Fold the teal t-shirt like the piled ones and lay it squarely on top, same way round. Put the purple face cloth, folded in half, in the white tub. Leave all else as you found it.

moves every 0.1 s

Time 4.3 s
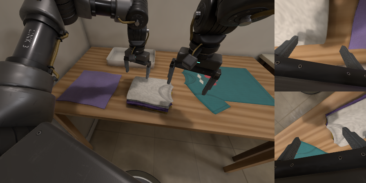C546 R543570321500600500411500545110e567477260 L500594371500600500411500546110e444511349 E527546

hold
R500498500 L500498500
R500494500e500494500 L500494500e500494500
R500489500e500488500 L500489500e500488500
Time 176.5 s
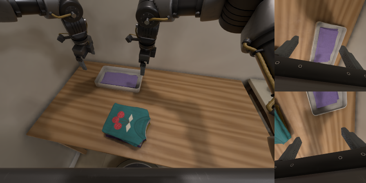C552 R511598369498598519519482597105e562515323 L432598380489597520520482596107e404516318 E500552

R527478485499500497504e521476489 L500478484499500497500e489483488
R525480485e518475487 L500480485499500498500e492482487
R523482486499500498500e518478488 L499481486499500498503e493482487
R523483487499501498500e517484490 L499483487499500498500e492486489
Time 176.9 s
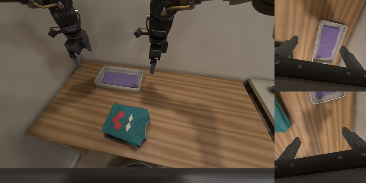C552 R521589363501598518518482597109e571505319 L431589373493598519519482597110e400508313 E500552

R517487491499501498500 L500487491
R508494496499500499500 L500494496500500499500
hold
hold
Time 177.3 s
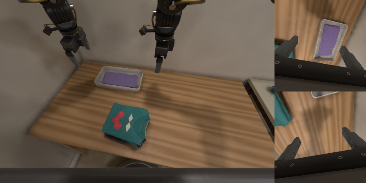C552 R526586361503598517518483597109e574502317 L431585371495598519519482597110e398506311 E500552

hold
L500500499
hold
hold
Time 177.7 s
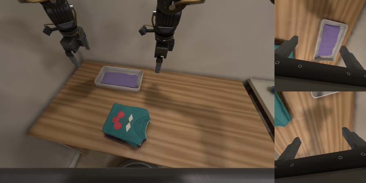C552 R526586361503599517518483597109e574502317 L431586371495598519519482597110e398506311 E500552

R500500500
hold
hold
hold
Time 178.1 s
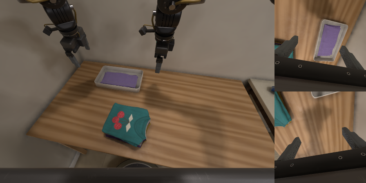C552 R526586361503599517518483597109e574502317 L431586371495598519519482597110e398506310 E500552

hold
hold
hold
hold
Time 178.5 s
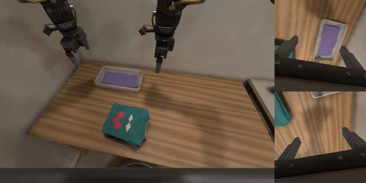C552 R526586361503599517518483597109e574502317 L431586371495598519519482597110e398506310 E500552

done
